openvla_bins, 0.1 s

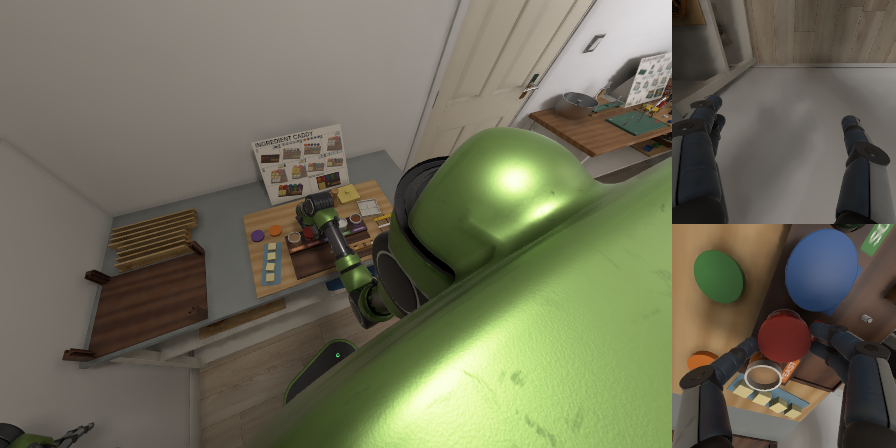R -110 29 941, 0 59 81, 78 51 -37, 55, tips 0 -37 144, 12 36 146, -12 36 146. L -640 594 544, -14 54 83, 25 83 -50, 126, tips 0 75 145, 12 -74 147, -12 -74 147. Base. Head -45 55. Camera 871, 0 -57 -82

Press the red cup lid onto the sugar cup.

128 126 125 128 128 128 132 128 125 129 128 130 128 128 130 128 128 128 128 128 128 128 255 128 128 128 128 128 128 128 128 128 128 128 128 128 128
